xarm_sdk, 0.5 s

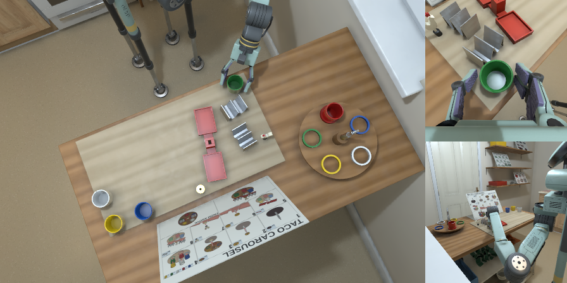R 591 0 51, 32 -57 -76, -87 -50 0, 74. Base. Camera 849 -309 1120, -13 11 -99, 62 78 0
arm.set_servo_cartesian([591.0, 0.3, 50.5, 179.8, -40.9, -60.0])
arm.set_gripper_position(527)
base.move(0.0, 0.0, 0.0)

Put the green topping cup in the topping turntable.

arm.set_servo_cartesian([591.0, 0.3, 48.5, 179.7, -40.9, -59.9])
arm.set_gripper_position(335)
